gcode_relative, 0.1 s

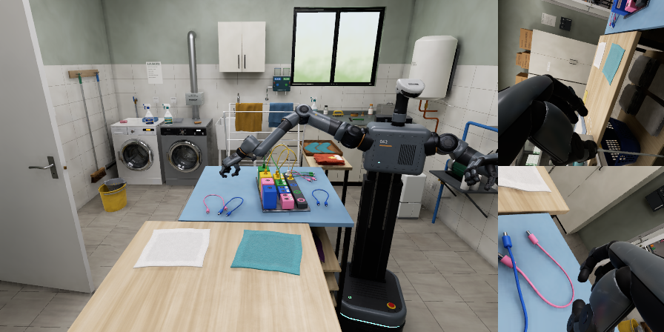R 309 -840 146, -16 -18 -97, 55 -83 7, 14, tips 18 25 108, 26 67 109, 6 44 75, -13 40 66. L 535 202 320, 63 -20 -75, -1 97 -26, 36, tips 17 -20 124, 26 -73 124, 6 -73 124, -15 -73 121. Base. Camera 1685 -325 736, -90 -26 -34, -28 96 0

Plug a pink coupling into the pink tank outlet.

T1 G91 G1 X-6.7 Y-14.8 Z-11.8 A-0.1 B0.0 C-0.2 S13.6
T2 G91 G1 X0.0 Y0.0 Z0.0 A0.0 B0.0 C0.0 S36.4
